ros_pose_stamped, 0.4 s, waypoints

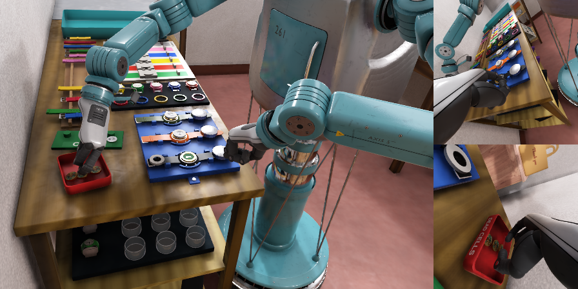R 661 0 827, 45 -10 -89, 22 97 1, 11, tips 17 29 106, 18 65 108, 6 45 63. L 388 198 874, 0 2 -100, -19 98 2, 0, tips 33 -78 94, 29 -109 121, 5 -40 64. Base. Camera 735 593 1297, -47 -67 -57, -86 51 11
right_pose: {position: {x: 0.6607, y: -0.0004, z: 0.8275}, orientation: {x: 0.109, y: 0.965, z: -0.024, w: 0.238}}
right_gripper: {position: 0.0106}
right_thumb: {thumb_x: 0.0174, thumb_y: 0.0295, thumb_z: 0.1062}
right_index: {index_x: 0.0175, index_y: 0.0654, index_z: 0.1081}
right_middle: {middle_x: 0.0064, middle_y: 0.0448, middle_z: 0.0629}
left_pose: {position: {x: 0.3878, y: 0.1983, z: 0.8737}, orientation: {x: 0.095, y: -0.995, z: -0.008, w: 0.000}}
left_gripper: {position: 0.0000}
left_thumb: {thumb_x: 0.0327, thumb_y: -0.0785, thumb_z: 0.0942}
left_index: {index_x: 0.0286, index_y: -0.1092, index_z: 0.1214}
left_middle: {middle_x: 0.0054, middle_y: -0.0403, middle_z: 0.0640}
base: {forward: 0.0000, left: 0.0000, turn_left: 0.000}

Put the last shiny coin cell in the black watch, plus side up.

right_pose: {position: {x: 0.6211, y: -0.0373, z: 0.8292}, orientation: {x: 0.306, y: 0.941, z: -0.016, w: 0.141}}
right_gripper: {position: 0.0138}
right_thumb: {thumb_x: 0.0174, thumb_y: 0.0266, thumb_z: 0.1065}
right_index: {index_x: 0.0176, index_y: 0.0679, index_z: 0.1081}
right_middle: {middle_x: 0.0064, middle_y: 0.0433, middle_z: 0.0738}
left_pose: {position: {x: 0.3877, y: 0.1999, z: 0.8738}, orientation: {x: 0.095, y: -0.995, z: -0.009, w: 0.002}}
left_thumb: {thumb_x: 0.0327, thumb_y: -0.0784, thumb_z: 0.0942}
left_index: {index_x: 0.0288, index_y: -0.1088, index_z: 0.1218}
left_middle: {middle_x: 0.0054, middle_y: -0.0404, middle_z: 0.0642}
